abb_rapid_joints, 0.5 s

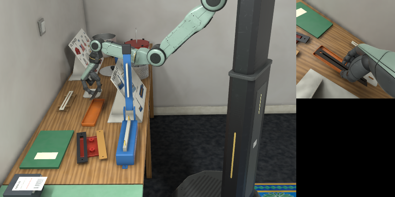R joints -19 38 65 9 -89 -12, 675 261 134, -36 -12 -92, 76 54 -37, 20, tips 19 37 148, 31 76 150, 8 76 150, -13 52 67. Torso joints 719. Base. Camera -575 1413 941, 54 -71 -46, -81 -59 -4
MoveAbsJ [-19.3,37.6,65.3,9.3,-88.7,-12.2], vmax, fine, tool0;
g_MoveTo 20.2;
Set_thumb [19.4,37.0,148.1];
Set_index [30.6,76.2,149.9];
Set_middle [8.2,76.4,149.6];
Set_ring [-13.4,51.7,67.1];
Set_torso [719.1];
Set_base [0.0,0.0,0.0];

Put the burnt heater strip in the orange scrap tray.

MoveAbsJ [-20.7,42.7,45.8,9.5,-78.2,-11.7], vmax, fine, tool0;
g_MoveTo 5.6;
Set_thumb [21.8,59.8,140.2];
Set_index [29.1,65.0,146.5];
Set_middle [7.7,65.2,145.2];
Set_ring [-13.3,51.8,67.2];
Set_base [0.1,0.0,0.0];
